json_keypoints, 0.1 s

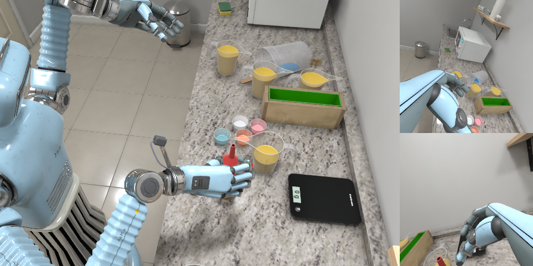R 605 24 1203, 8 85 -53, 100 -9 0, 41, tips 16 60 127, 25 118 128, 7 118 127, -11 119 122, -27 122 106. L 418 274 1408, 80 -28 -53, -10 -93 34, 108, tips 16 -23 126, 25 -155 127, 7 -155 127, -11 -156 122, -28 -156 103. Camera 601 -486 1893, -9 65 -75, 99 13 0
{"right": {"points": [596.0, -77.2, 1266.5, 574.7, 27.1, 1203.1, 635.9, 21.5, 1203.2], "thumb": [15.6, 59.9, 127.3], "index": [24.8, 117.8, 127.6], "middle": [6.8, 118.0, 127.2], "ring": [-11.1, 118.9, 122.2], "little": [-27.1, 121.5, 106.5]}, "left": {"points": [322.0, 307.6, 1471.1, 412.0, 214.3, 1430.0, 424.7, 333.8, 1385.8], "thumb": [16.1, -22.8, 126.3], "index": [24.9, -155.2, 127.3], "middle": [6.5, -155.1, 127.3], "ring": [-11.4, -155.9, 122.4], "little": [-28.0, -155.8, 103.0]}}

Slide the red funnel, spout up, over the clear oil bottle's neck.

{"right": {"points": [594.6, -95.8, 1282.8, 569.7, 8.7, 1219.4, 637.3, 2.8, 1219.5], "thumb": [15.7, 56.8, 127.3], "index": [24.8, 122.1, 127.6], "middle": [6.8, 122.2, 127.2], "ring": [-11.1, 122.7, 122.2], "little": [-27.1, 124.9, 106.5]}, "left": {"points": [322.0, 307.7, 1471.0, 412.1, 214.5, 1429.9, 424.7, 334.0, 1385.8]}}
